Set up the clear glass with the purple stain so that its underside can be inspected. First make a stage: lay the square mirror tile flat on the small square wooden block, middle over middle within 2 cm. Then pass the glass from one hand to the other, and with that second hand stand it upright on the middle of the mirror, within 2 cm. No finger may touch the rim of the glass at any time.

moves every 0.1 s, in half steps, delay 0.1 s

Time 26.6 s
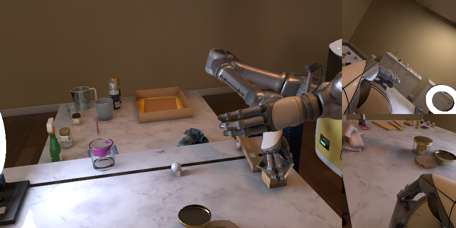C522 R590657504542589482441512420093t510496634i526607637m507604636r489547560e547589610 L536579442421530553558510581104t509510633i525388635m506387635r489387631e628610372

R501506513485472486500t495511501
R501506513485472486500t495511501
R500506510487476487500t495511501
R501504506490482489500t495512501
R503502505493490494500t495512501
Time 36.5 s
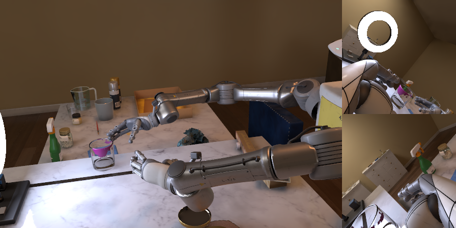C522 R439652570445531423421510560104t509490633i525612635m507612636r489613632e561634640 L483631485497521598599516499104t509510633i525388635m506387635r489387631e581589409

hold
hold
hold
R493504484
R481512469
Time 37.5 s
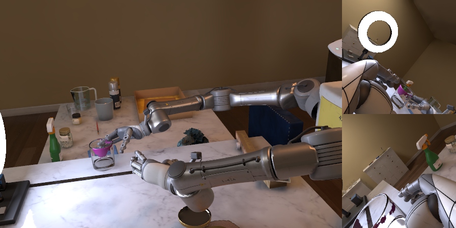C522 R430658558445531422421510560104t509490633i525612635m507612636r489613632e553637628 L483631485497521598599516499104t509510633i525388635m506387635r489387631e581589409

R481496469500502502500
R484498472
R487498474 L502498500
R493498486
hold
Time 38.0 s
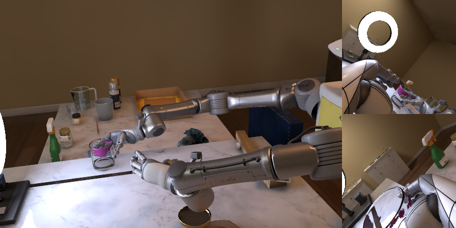C522 R425658550445530422421510560104t509490633i525612635m507612636r489613632e549637619 L483630485497521598599516499104t509510633i525388635m506387635r489387631e581588409

hold
R504496499t501504500i499499500m499499499r500498500
Rt501507501i499495501m499496500r500495500
Rt501509500i500492500m500492499r500492500
Rt502510500i500491500m500490500r500490500
R504498499t502510500i500490499m500489500r500489500
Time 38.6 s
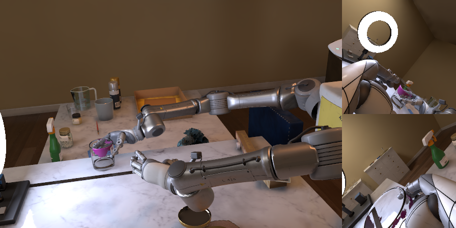C522 R425658550444531423421510561094t510497634i525606636m506608635r489608632e548637618 L483630485497521598599516499104t509510633i525388635m506387635r489387631e581588409

Rt500500501i500495500m500495500r500489500
Rt500512501i500496501m500498500r500499500
Rt501526500i500492501m500496500r500499500
Rt503537498i499488501m500495500r500498500
Rt502533498i499485501m500492500
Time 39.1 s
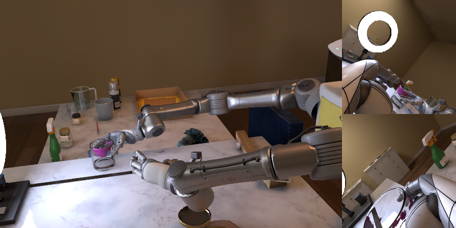C522 R425658550444531423421510561085t510501634i525601636m507602635r489603631e548637618 L483630485497521598599516499104t509510633i525388635m506387635r489387631e581588409

Rt501531498i499483501m500489500
Rt501531498i499482501r500494501
Rt501531498
Rt501531498
Rt501531498r500495500
R505498497t501531498
R507496496t501531498
Rt501531498
Rt501531498r500494501
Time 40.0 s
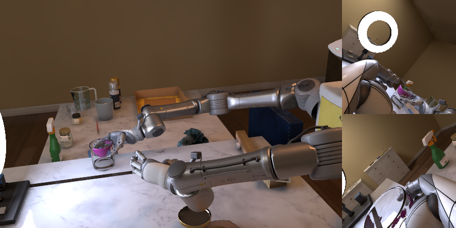C522 R425658550444531423421510561083t511503634i525601636m507603635r489604631e548638618 L483630485497521598599516499104t509510633i525388635m506387635r489387631e581588409

Rt501531498
Rt501531498
R505488497t501531498r500495500
R505468497t501531498 L504498501
R512448494t501531498 L503500503
R526436487t501531498 L503500505
R543434475500500500500t501531498r501494501e503474515 L503500507
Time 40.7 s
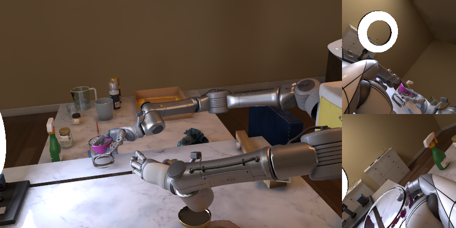C522 R425653550444531423421510561083t511503634i525602636m507603635r488604631e548635619 L483631486497521598599516499104t509510633i525388635m506387635r489387631e581589409

R560438465t500531498 L503500507
R570446457t500531498 L502500509
R575452454t500531498r500495500 L502502509500498498500
R576456454t500531498 L500502510
R579458453t500531498 L502502511
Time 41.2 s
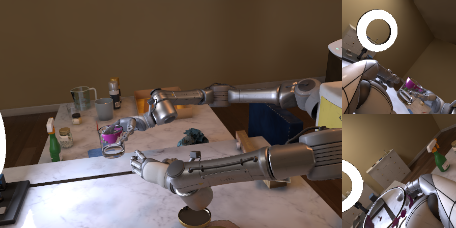C522 R440639541444531423422510561083t511503634i525601636m507603635r489604631e550631625 L482631488497521598599515500104t509510633i525388635m506387635r489387631e580589410

R579460453t500531498 L502502511
R579464451t500531498r500494501 L502502511
R579466451t500531498 L500502510
R580470449500500500500t500531498 L500500508
R582476449t500531498r501495500 L503500507
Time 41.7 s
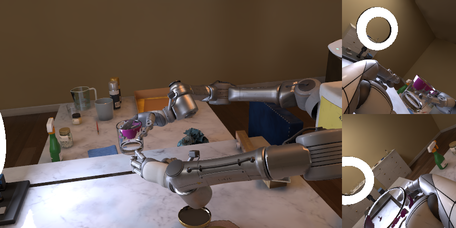C522 R459630530444531423422510561083t511503634i525601636m507603635r488604631e551629626 L482633491497521598599515500104t509510633i525388635m506387635r489387631e579590411

R582480447t500531498 L503500507
R577486452t500531498
R563494459t500531498 L501500504
R543500473t500531498r500494501
R522500487t499531498
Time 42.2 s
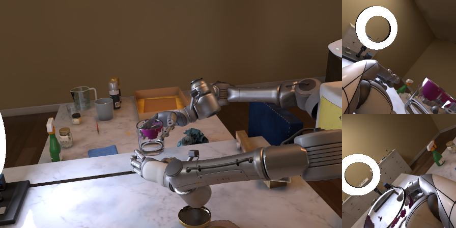C522 R478626518443530423422510562083t511503634i525601636m507603635r489604631e548628622 L481633492497521598599515500104t509510633i525388635m506387635r489387631e578591412

Rt499531498 L504498501
Rt499531498r500495501
Rt499531498
Rt499531498
Rt499531498r501496500
Rt499531498
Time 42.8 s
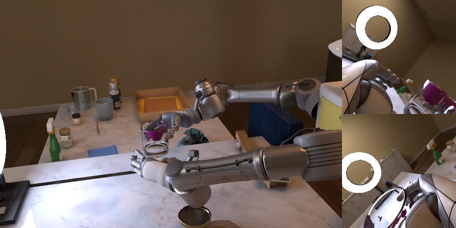C522 R481626516444531423422510561083t511503634i525601636m507603635r489604632e548629621 L481633492497521598599515500104t509510633i525388635m506387635r489387631e578591412

Rt499531498
Rt499531498
Rt499531498r500495501
Rt499531498
Rt499531498 L503498503
Rt499531498r500496500 L501498521
Rt499531498 L502498546
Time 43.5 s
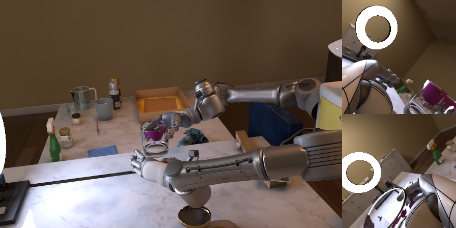C522 R481626516444531423422510561083t511503634i525602636m507603635r489604632e548629621 L481633492497521598599515500104t509510633i525388635m506387635r489387631e578591412

Rt498531498 L501500568
Rt498531498r501495500 L501500576500500502500
Rt498531498 L501500568
Rt498531498 L500498551
Rt498531498 L503496540
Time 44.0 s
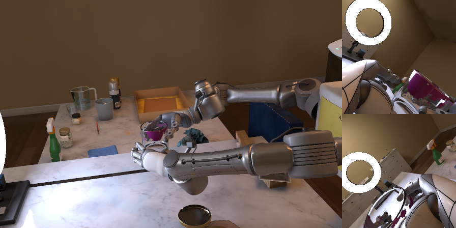C522 R481626516444531423422510561083t511503634i525601636m507603635r489604631e548629621 L480634508497521598599515500104t509510633i525388635m506387635r489387631e573594418

Rt498531498 L504496534
Rt498531498 L503498521
Rt498531498 L502498509
Rt498531498
Rt498531498r500494501 Lt500499500i500501500m500501500r500501500
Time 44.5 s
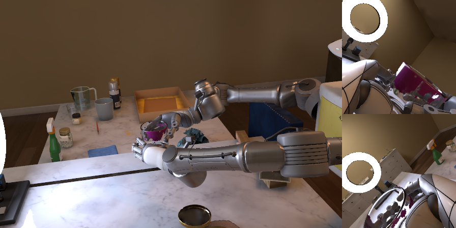C522 R481626516444531423422510561083t511503634i525601636m507603635r489604631e548629621 L480634515497521598599515500104t509510633i525388635m506387635r489387631e571595421

Rt498531498 Lt501495501i500505501m500505500r500505500
Rt498531498 Lt501492500i500508500m500508500r500508500
Rt498531498i500483501r500495500 Lt502490500i500510500m500510500r500510500
Rt498531498 Lt502490500i500510500m500511500r500511500
Rt498531498 Lt500501500i500499500m500511500r500511500
